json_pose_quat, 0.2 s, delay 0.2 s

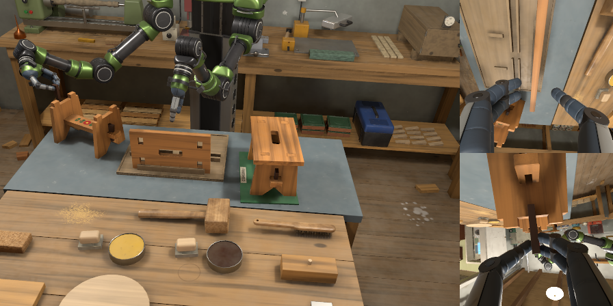R 635 -444 1096, 12 91 -39, -99 14 2, 6, tips 0 -13 144, 12 10 146, -12 10 146. L 743 130 1142, 5 -19 -98, 97 22 0, 47, tips 0 33 145, 12 -32 146, -12 -32 146. Base. Camera 1951 661 1882, -80 -21 -57, -28 96 4
{"right": {"position": [0.635, -0.444, 1.096], "rotation": [0.411, -0.544, 0.633, 0.366], "gripper": 0.006, "thumb": [0.000, -0.013, 0.144], "index": [0.012, 0.010, 0.146], "middle": [-0.012, 0.010, 0.146]}, "left": {"position": [0.743, 0.130, 1.142], "rotation": [0.079, 0.621, 0.778, -0.061], "gripper": 0.047, "thumb": [0.000, 0.033, 0.145], "index": [0.012, -0.032, 0.146], "middle": [-0.012, -0.032, 0.146]}, "base": [0.000, 0.000, 0.000]}

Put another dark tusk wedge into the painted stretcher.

{"right": {"position": [0.636, -0.445, 1.053], "rotation": [0.411, -0.543, 0.634, 0.367], "gripper": 0.000, "thumb": [0.000, 0.012, 0.131], "index": [0.012, -0.013, 0.134], "middle": [-0.012, -0.012, 0.135]}, "left": {"position": [0.743, 0.130, 1.098], "middle": [-0.012, -0.031, 0.146]}}
